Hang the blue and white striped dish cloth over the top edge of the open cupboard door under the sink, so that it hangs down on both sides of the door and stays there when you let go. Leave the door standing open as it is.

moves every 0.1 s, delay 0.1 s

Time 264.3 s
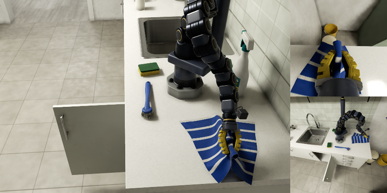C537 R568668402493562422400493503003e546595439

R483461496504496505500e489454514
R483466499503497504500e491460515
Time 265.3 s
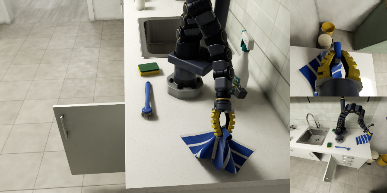C537 R559646400493566426401485496003e541570447

hold
hold
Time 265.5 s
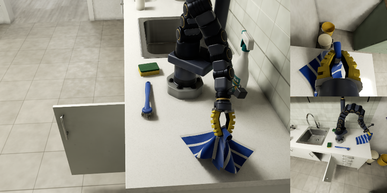C537 R559646400493566426401485496003e541571447

hold
hold
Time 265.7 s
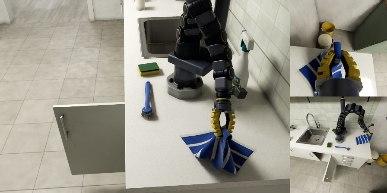C537 R559646400493566426401485496003e541571447

hold
hold
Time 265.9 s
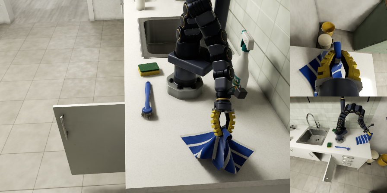C537 R559646400493566426401485496003e541571447

R494490500
R486479499499499501500
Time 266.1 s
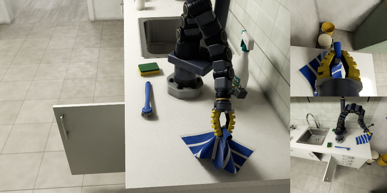C537 R559646400493567426401485496003e541571447

R478469497498499502500e491471518
R472463497498500502500
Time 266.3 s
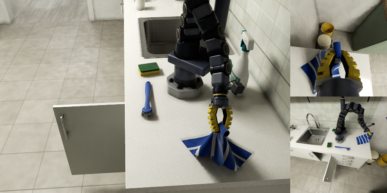C537 R555640399493566425401484495003e539567449

R466460498498501502500
R461460499499502502500
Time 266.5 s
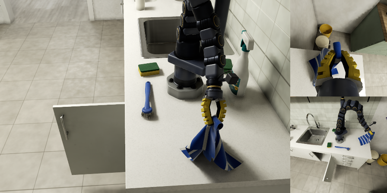C537 R549632399492564424402482495003e537560454

R457464500499504503500
R454467501498505503500
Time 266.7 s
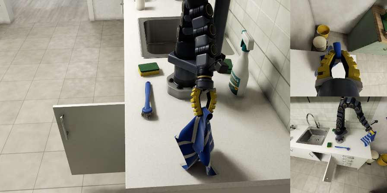C537 R540623399489563423402480498003e534553460

R452472503498506503500
R451476506499507503500
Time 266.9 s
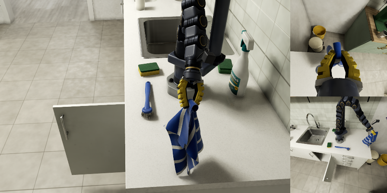C537 R530617399485562423402478502003e531548466

R449482508500509503500
R448487511500509503500
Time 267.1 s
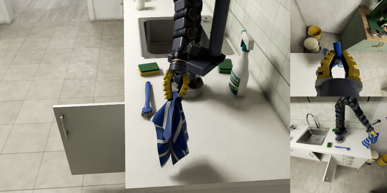C537 R519612401479561424403476507003e528545470

R447490514499510503500
R447493516499511503500e485497511
